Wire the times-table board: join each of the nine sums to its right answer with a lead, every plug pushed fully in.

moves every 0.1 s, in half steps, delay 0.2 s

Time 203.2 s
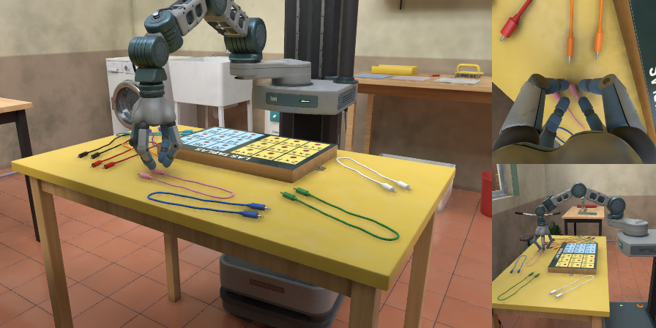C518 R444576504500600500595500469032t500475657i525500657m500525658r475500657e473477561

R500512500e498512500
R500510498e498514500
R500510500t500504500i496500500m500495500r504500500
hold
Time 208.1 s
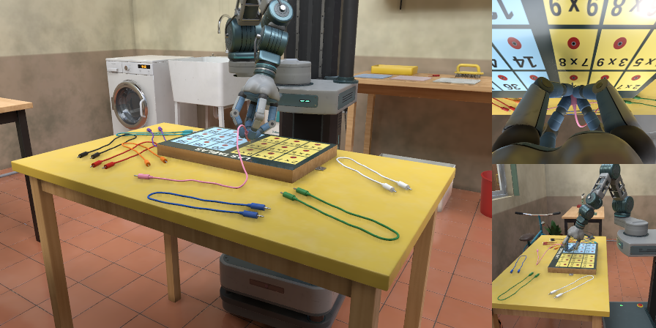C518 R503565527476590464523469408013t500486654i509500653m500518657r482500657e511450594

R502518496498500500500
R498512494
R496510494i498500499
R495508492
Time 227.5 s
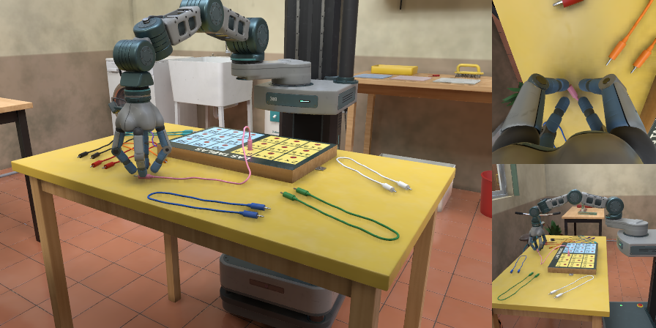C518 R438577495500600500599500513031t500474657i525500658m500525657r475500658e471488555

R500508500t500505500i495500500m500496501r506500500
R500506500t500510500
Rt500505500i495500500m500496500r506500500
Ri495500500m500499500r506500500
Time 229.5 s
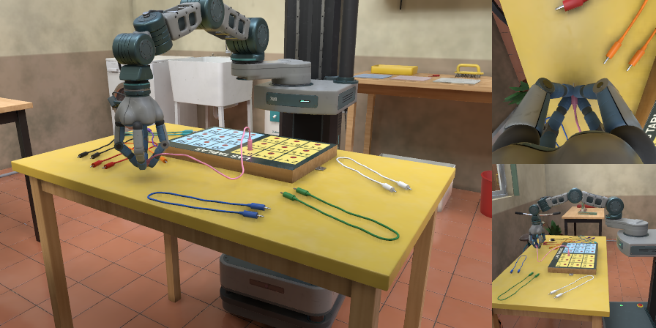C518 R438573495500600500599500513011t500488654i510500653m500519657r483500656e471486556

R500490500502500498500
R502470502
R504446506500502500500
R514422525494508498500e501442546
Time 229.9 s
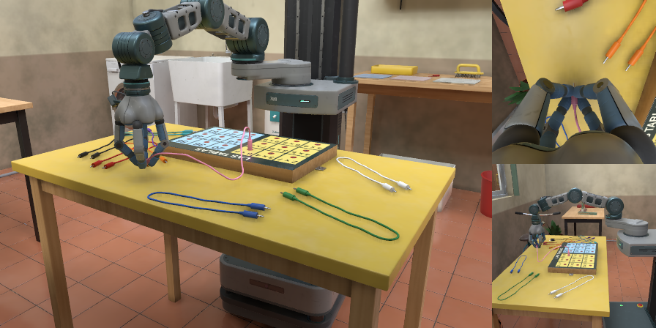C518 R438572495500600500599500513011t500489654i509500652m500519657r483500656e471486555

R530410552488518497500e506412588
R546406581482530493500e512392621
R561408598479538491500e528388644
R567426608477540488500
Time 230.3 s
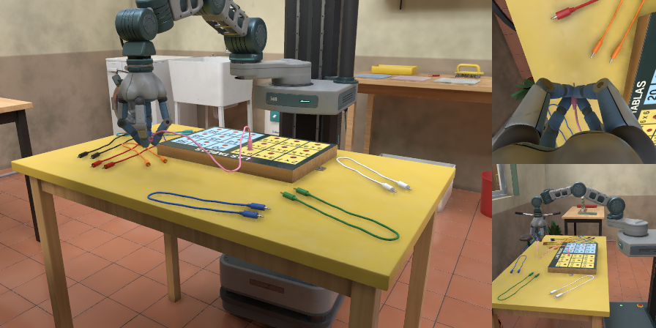C518 R441558500501600496600500506011t500489654i509500652m500519657r483500656e472474565

R570450610477540484500
R570474610477540482500
R570496610477540482500
R567518604479538481500
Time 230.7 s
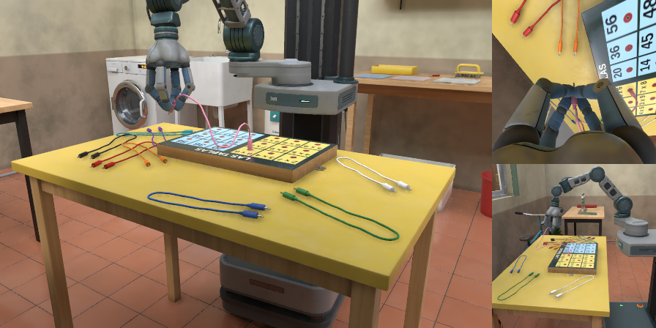C518 R454542521504598478597492479011t500489654i509500652m500519657r483500656e479452596

R560538594481534479500
R545558569487524483500
R527570542493514490500
R511574517498506496500
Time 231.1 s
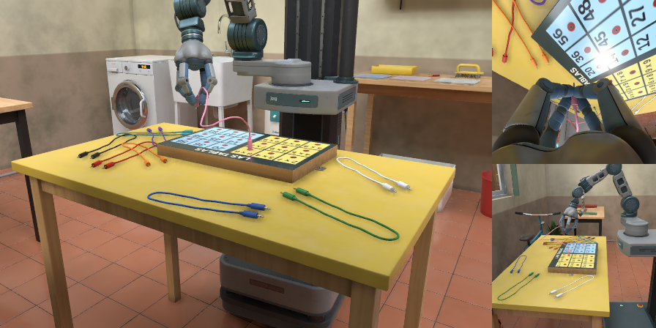C518 R468545542507592461586475456011t500489654i509500652m500519657r483500656e488444620

R504570506e480528473
R500554502
R500530502
R500512500
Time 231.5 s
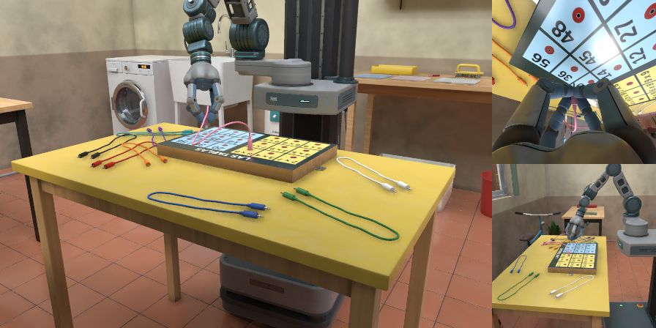C518 R471560548509590458582469451011t500489654i509500652m500518657r483500656e485447618

R500506500
hold
hold
hold
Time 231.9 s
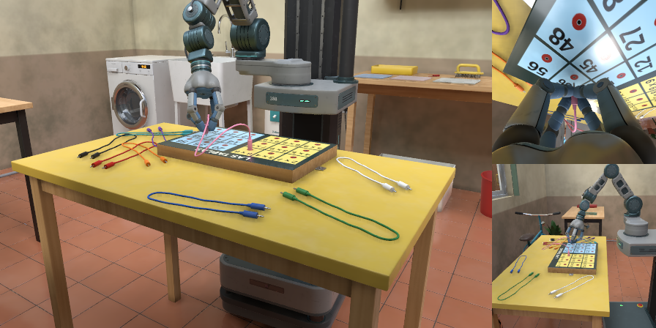C518 R471564548509590458582469451011t500489654i509500652m500518657r483500656e484449616

hold
R500500500
hold
hold
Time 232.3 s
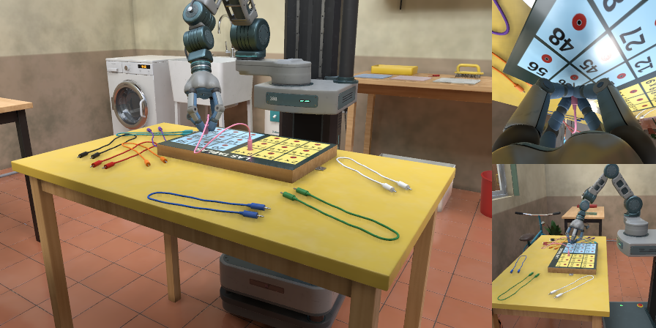C518 R471564548509590458582469451011t500489654i509500652m500518657r483500656e484449616

hold
R500508504
R500516506
R502516502
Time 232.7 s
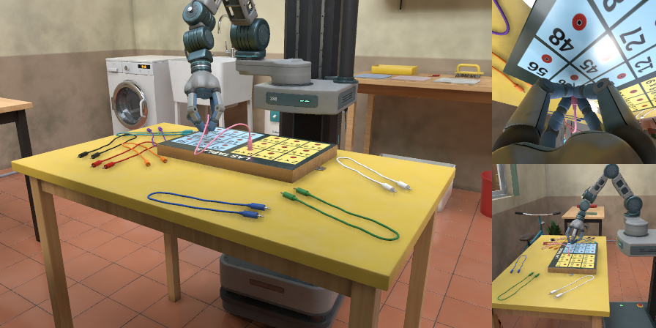C518 R471564548509590458582469451011t500489654i509500652m500518657r483500656e484450616

R502512496
R501510492
R501510492
R502508494
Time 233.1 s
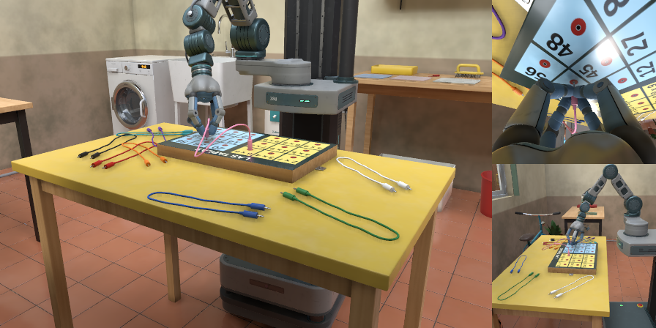C518 R472567548509590458582469451011t500489654i509500652m500518657r483500656e483451614

R502506496
R500506498
R500504500
R498502504510500501500
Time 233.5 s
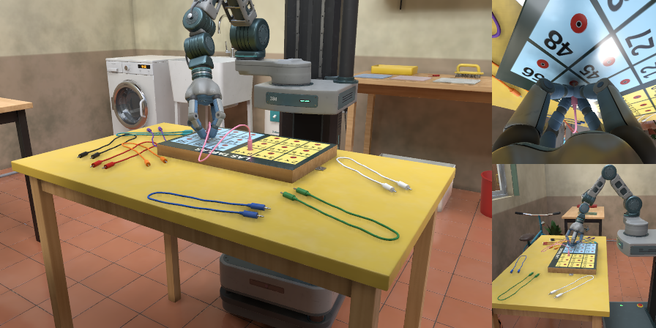C518 R472569547509590458582469451010t500489653i509500652m500519657r483500656e482452612

R498500506520500505500
R498498506532500506500
R499498508537500508500
R499500508526502504500
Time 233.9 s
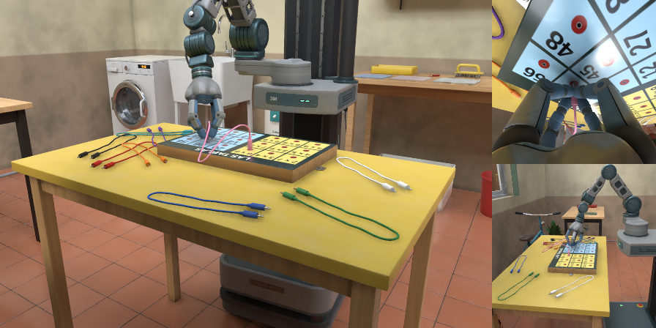C518 R472569547507593464582474450010t500489654i509500652m500518657r483500656e483451611

Rm500484492r515500492
hold
hold
Rm500485492
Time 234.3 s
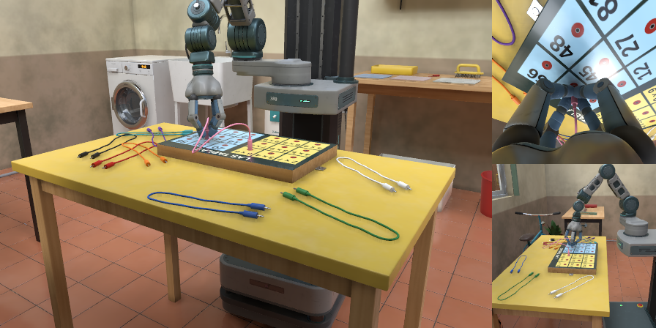C518 R471568548504598479583485446009t500489654i509500652m500518656r483500656e485450606

hold
R498504504508500501500t500499500i501500501m500492496r508500496
R499502508522500505500t500494502i507500504m500499499r501500499
R499500510530500506500t500494502
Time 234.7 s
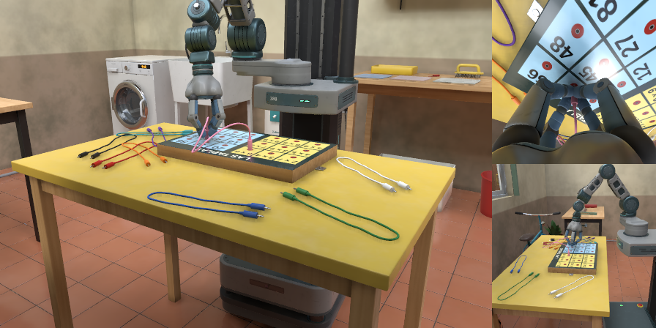C518 R471568548504598480583485446009t500489654i509500652m500518656r484500656e485450606

R498500506526500504500t500497501r502500499
R498502504518500503500t500503500i497500499m500492497r508500497
R500506502t500508497i489500494m500486493r514500493
R502506500t500508496i488500493m500484492r515500492
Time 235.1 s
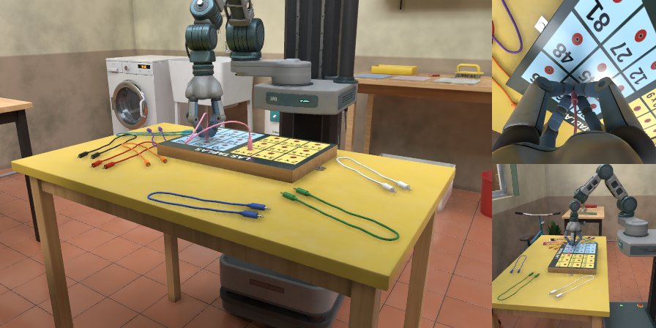C518 R471568550501600496583496444016t500483655i515500655m500519656r483500656e486451600

R502506498i491500495
R502506494t500502499i495500497m500489495r511500494
R502504494t500503498i493500496m500486493r514500493
hold
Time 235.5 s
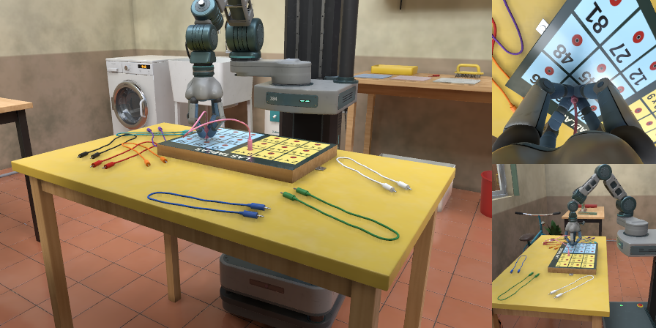C518 R471568550501600499583499444008t500489653i511500653m500516655r485500655e486451598

hold
hold
hold
hold
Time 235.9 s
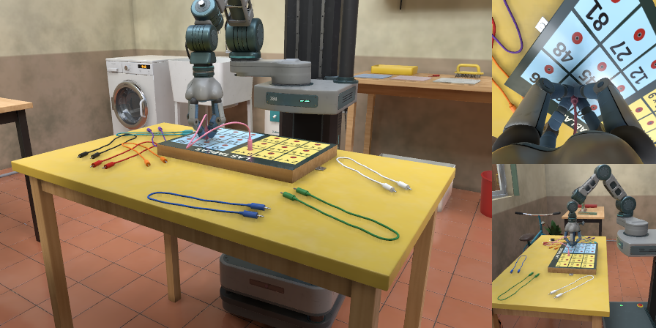C518 R471569549501600500583499444008t500489653i510500653m500516655r485500655e486452597

hold
R500502498
R500502496t500510494i483500489m500476486r524500485
R500504496t500518488i472500479m500465475r535500474
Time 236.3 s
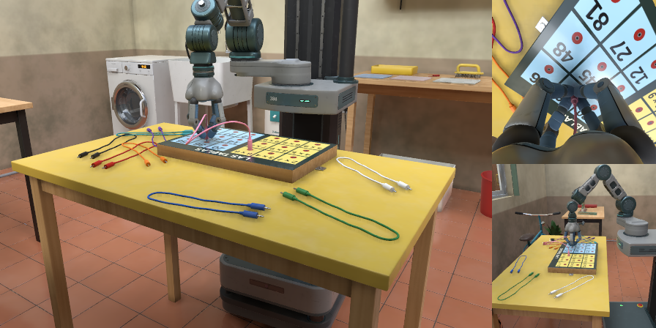C518 R471569549501600500583499444008t500489653i510500653m500516655r485500655e486452597

R502508498t500518488i472500478m500465474r535500473
R502512500r535500473
R500516500
R500520500
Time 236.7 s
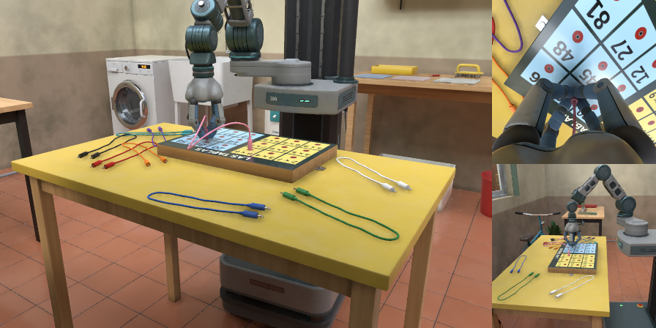C518 R471569549501600500583499444006t500491652i509500652m500515655r486500655e486452597

R500524500i473500479
R500524500
R500526500
R500528500
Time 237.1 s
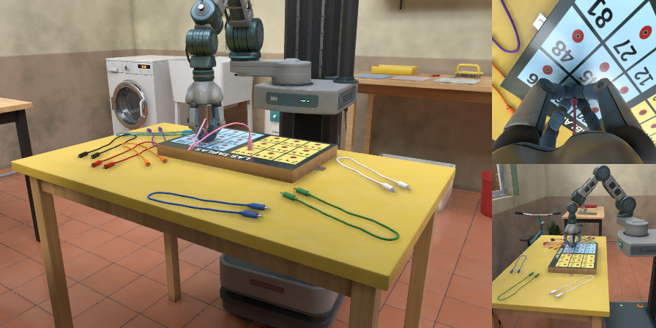C518 R471571549501600499583499444005t500491652i509500652m500515655r486500655e486453595

R500530500
hold
hold
R500520500
R500512500
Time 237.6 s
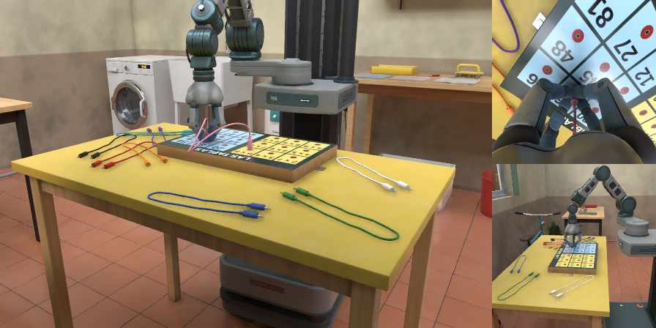C518 R471571549501600498583499444005t500491652i509500652m500515654r486500654e486453595

R500508500
R500504500
hold
R500504500
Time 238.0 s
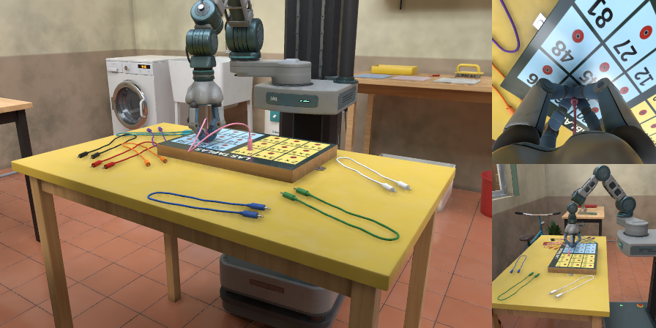C518 R471571549501600499583499444005t500491652i509500652m500515655r486500655e486453596

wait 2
R500500500
R500496500
hold
Rm500465474
hold
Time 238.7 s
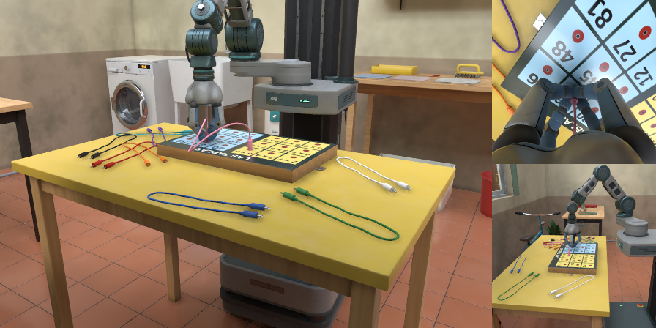C518 R471571549501600500583499444005t500491652i509500652m500515655r486500655e486453596

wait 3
R500496500
hold
hold
Rt500509495i485500491m500481489r519500489
R500498500t500500499i499500500m500501500r499500500
Rt500498500i502500500m500502500r498500500
Rt500496500i504500500m500504500r496500500
Rt500497500m500503499r497500499
hold
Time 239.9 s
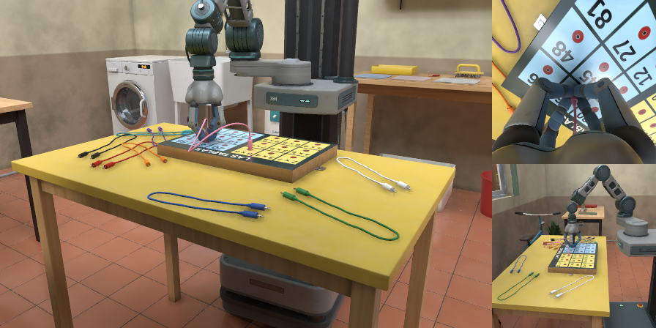C518 R471571549501600499583499444011t500488653i512500653m500518656r483500656e486453596

R500496502t500495502i505500502m500502501r497500501
R500492502t500493503i508500503m500503502r496500502
R500484500t500492504i509500504m500504502r495500502
R500476500t500493502i507500503
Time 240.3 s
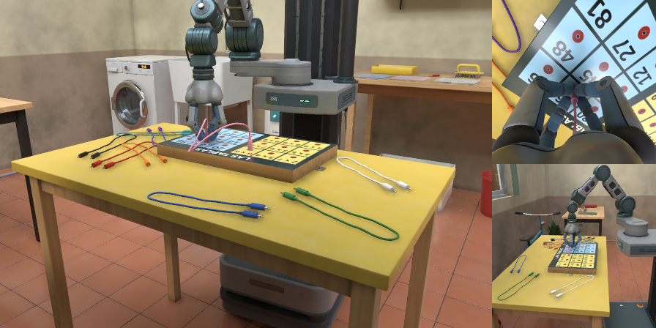C518 R471570549501600499583499444018t500484654i516500653m500521655r480500655e486452596

R500474500t500495502i505500502m500503501r497500501
R500474502
R500454500i502500501e508486526
R500428500500502500500e513480539
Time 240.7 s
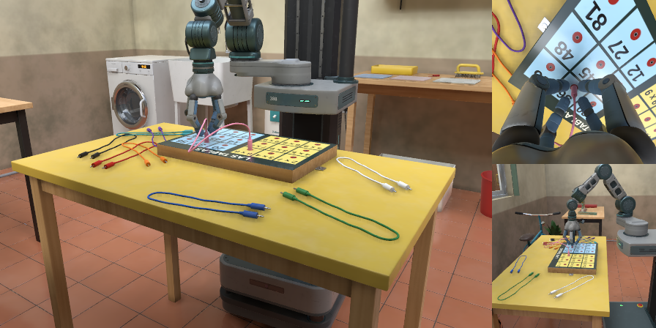C518 R471565549501600499583499444030t500476657i524500657m500524657r476500657e487450598

R494412496500512500500r499500500
R485416493500524500500
R473440488502544500500
R465466486502562500500
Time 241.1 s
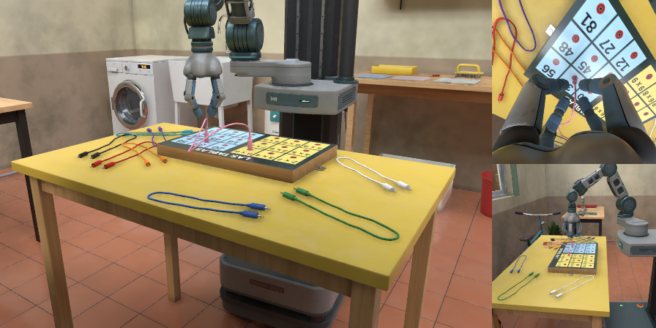C518 R470550548500600499580499439031t500475657i525500657m500525657r475500657e489446606

R459488481502572500500
R456498479500574500500
R456500477500576500500
R456500477500576500500
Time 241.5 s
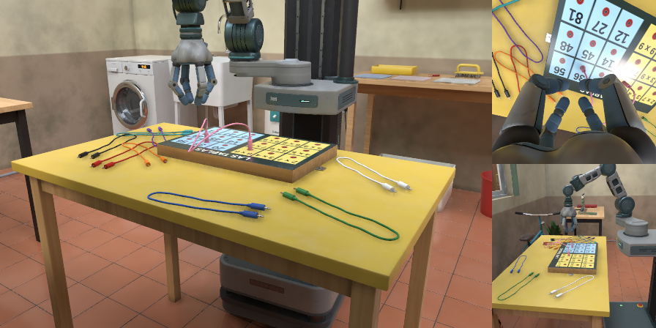C518 R461544545500600500539500408031t500475657i525500657m500525657r475500657e486446604

R456500475500576500500
R456500475500574500500e476520476
R454500475500574500500
R452502475500576500500
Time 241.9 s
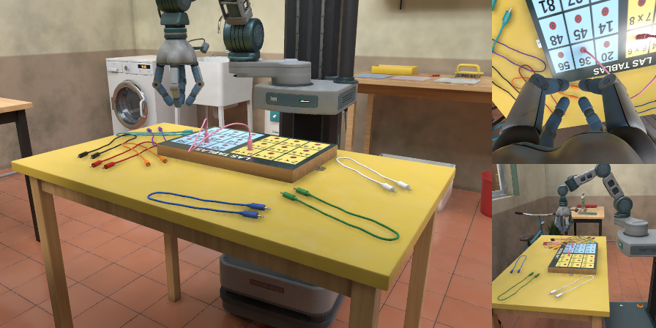C518 R453543540501600500491500400031t500475657i525500657m500525657r475500657e483447600

R452504473500576500500
R452510473500576500500
R450530475500576500500
R448552473500574502500
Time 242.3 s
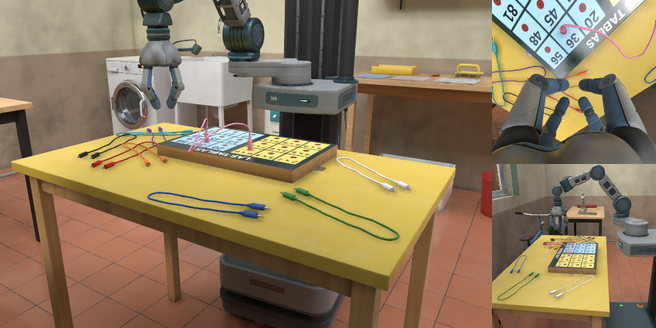C518 R442544534501600500434501425031t500475657i525500657m500525657r475500657e476453591

R448570471500574502500
R452580473498570502500e463556456
R461580481498556502500e468556466
R471570488498538500500
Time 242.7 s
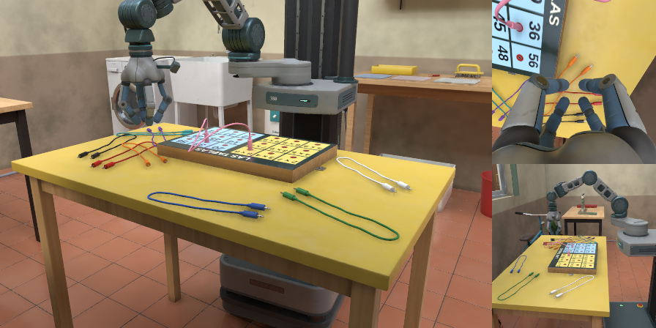C518 R432556529501600500407501464031t500475657i525500657m500525657r475500657e470459584

R485544493498520500500
R496522498
R500508502
R500506500500500502500
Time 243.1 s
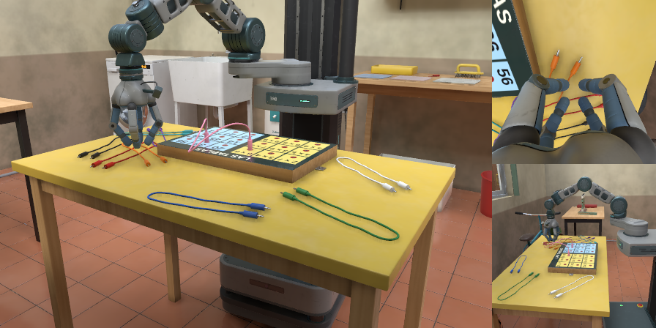C518 R427568526501600500401501488031t500475657i525500657m500525657r475500657e464469578

hold
hold
hold
hold
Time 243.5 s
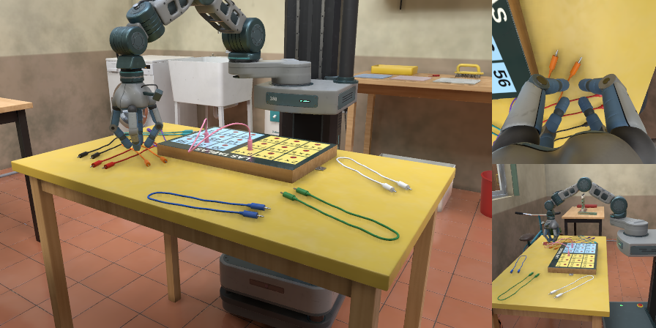C518 R427569526500600500401500488031t500475657i525500657m500525657r475500657e465469577

hold
hold
hold
R500502502
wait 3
R508502493
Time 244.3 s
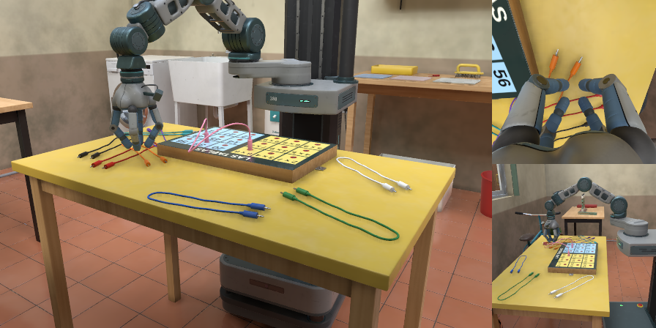C518 R427570527500600500401500488031t500475657i525500657m500525657r475500657e465469578

R515506489
R529512478
R536516469500502500500
R532524472
R521528483
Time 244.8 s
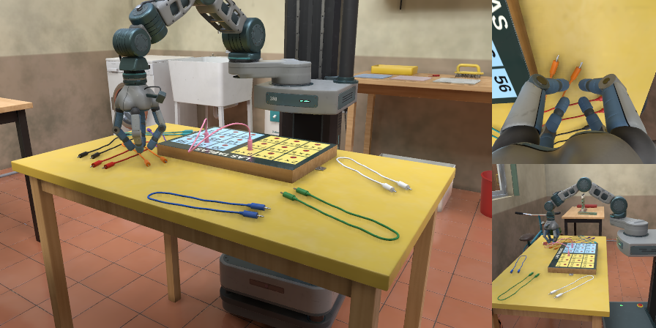C518 R430571524500600500401500488031t500475657i525500657m500525657r475500657e466470576

R510524493
R502518498
R500514500
R500512500
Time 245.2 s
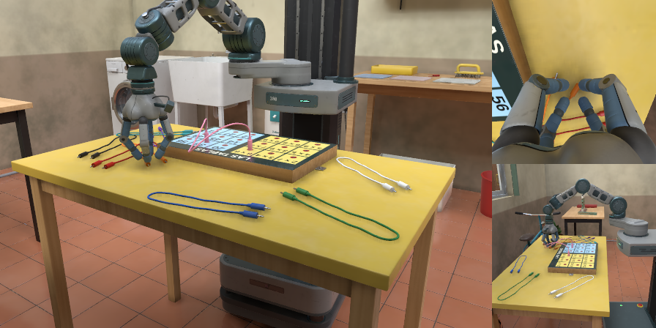C518 R435576520500600500401500489031t500475657i525500657m500525657r475500657e468472572

R500510500
R500510500t500505500i495500500m500495500r505500500
hold
Rt500505500i495500500m500495500
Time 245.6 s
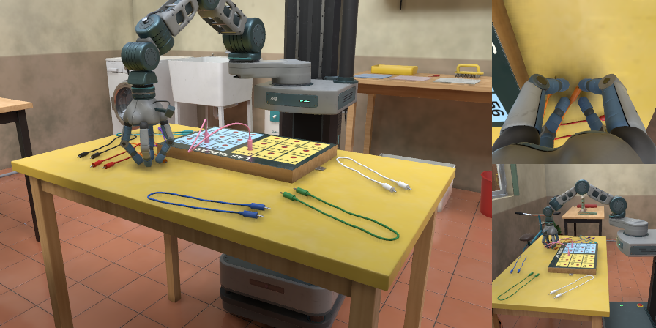C518 R435579520500600500401500489031t500475657i525500657m500525657r475500657e467473571

R500500502t500505500i495500500m500495500r505500500
Rt500504500i497500500m500500499r500500499
R500498502t500502498i494500497m500495497r506500497
R500496500t500505496i488500493m500488494r512500494
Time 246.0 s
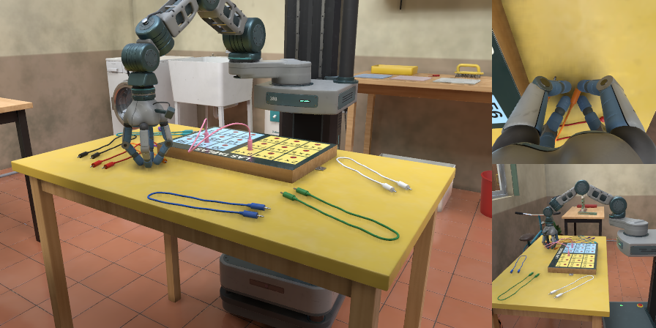C518 R435579520500600499401500489022t500481658i522500658m500521658r478500658e467474571

R500492500t500508494i482500490m500482491r518500491
R500488498t500508496m500483492r517500492
R500484500t500505498i491500496r517500492
R500482500i496500498m500484492r517500491
